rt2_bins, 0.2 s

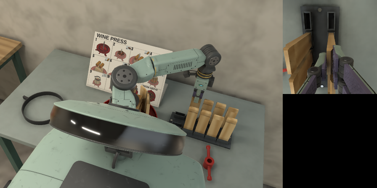R 769 -135 176, -1 0 -100, 100 -1 -1, 8. Base. Camera -132 -113 1068, 67 18 -72, 32 -95 6

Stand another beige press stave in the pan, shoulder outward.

0 128 129 144 128 128 128 254 128 128 128
